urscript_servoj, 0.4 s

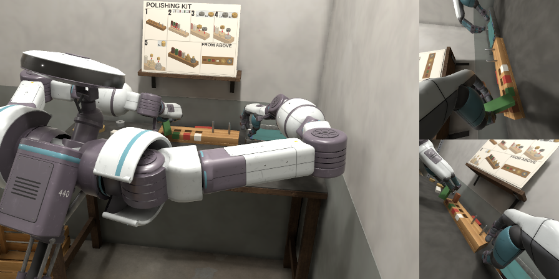R joints -47 122 79 89 127 -32 -40, 882 -248 909, 24 29 -93, 59 71 38, 25, tips 21 35 153, 30 80 155, 5 81 154. L joints 131 39 -98 121 26 -83 30, 797 100 926, 57 58 -58, -74 67 -7, 25, tips 21 -36 153, 29 -81 154, 5 -81 154. Torso joints 276. Base. Camera -619 -655 1582, 84 33 -43, 37 -93 3
servoj([-0.8207, 2.1207, 1.3812, 1.5596, 2.2243, -0.5527, -0.6965]) # right
rq_move(202) # right
set_thumb([0.021, 0.035, 0.153]) # right
set_index([0.030, 0.080, 0.155]) # right
set_middle([0.005, 0.081, 0.154]) # right
servoj([2.2883, 0.6892, -1.7038, 2.1135, 0.4473, -1.4475, 0.5178]) # left
rq_move(202) # left
set_thumb([0.021, -0.036, 0.153]) # left
set_index([0.029, -0.081, 0.154]) # left
set_middle([0.005, -0.081, 0.154]) # left
set_torso([0.276])
set_base([0.000, 0.000, 0.0000])

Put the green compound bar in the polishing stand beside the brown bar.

set_thumb([0.021, 0.036, 0.153]) # right
set_middle([0.006, 0.082, 0.154]) # right
servoj([2.2986, 0.7111, -1.7522, 2.1282, 0.3561, -1.2993, 0.3706]) # left
rq_move(234) # left
set_thumb([0.021, -0.052, 0.149]) # left
set_index([0.029, -0.070, 0.151]) # left
set_middle([0.006, -0.076, 0.152]) # left
set_base([0.000, 0.000, -0.0003])
